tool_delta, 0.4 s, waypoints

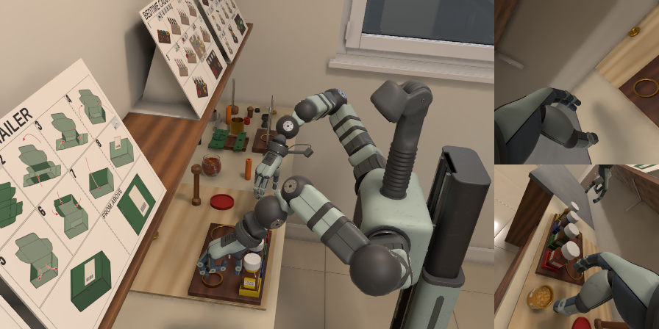R 109 841 1283, 0 100 -1, -61 -1 -79, 64, tips 13 1 105, 20 78 105, 6 77 105, -8 34 55. L -12 796 876, 0 100 -1, 100 0 2, 54, tips 13 -6 104, 20 -73 105, 5 -72 106, -8 -34 55. Base. Camera 977, 3 51 86, 100 -6 0

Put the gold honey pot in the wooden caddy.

R498486564501500500499t500501500i500500500m500499500r500500500 L500500500500500500501t500500500i500500500m500501500r500500499 B500500500
